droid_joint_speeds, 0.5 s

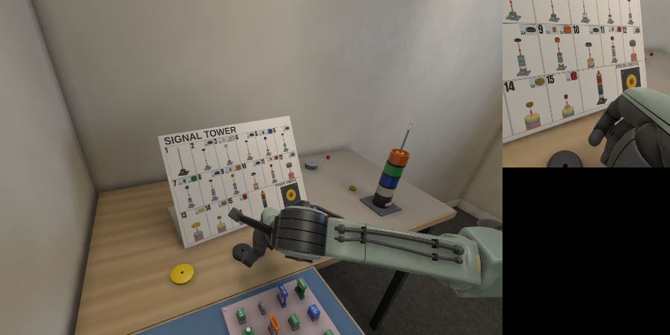R joints -56 -6 100 -42 -81 112, 438 267 51, 31 29 -91, 69 -72 0, 36, tips 20 18 136, 20 94 138, 7 52 90, -13 48 79. Torso joints 738. Base. Camera 68 477 515, 77 -41 -50, -45 -89 4

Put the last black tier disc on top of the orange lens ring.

[0.09, 0.10, -0.29, -0.01, 0.20, 0.07, 0.68, 0.000, 0.000, 0.000, 0.000, 0.000, 0.000, 0.000, 0.000, 0.000, 0.000, 0.000, 0.000, 0.000, 0.000, 0.000, 0.000]
